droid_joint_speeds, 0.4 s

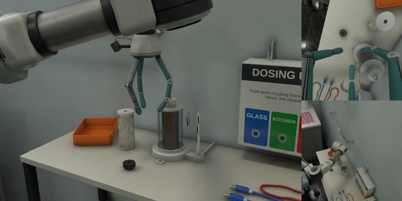R joints -33 109 42 105 -75 88 -136, 462 -371 170, 0 0 -100, 96 -28 0, 54, tips 0 -33 199, 29 17 199, -29 17 200. Torso joints 281. Base. Camera -349 -748 456, 87 39 -28, 40 -91 -3

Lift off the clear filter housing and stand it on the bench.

[-0.21, 0.24, 0.10, -0.57, 0.12, 0.00, -0.22, 0.69, 0.000, 0.000, 0.000, 0.000, 0.000, 0.000, 0.000, 0.000, 0.000, 0.002, 0.000, 0.000, 0.000]
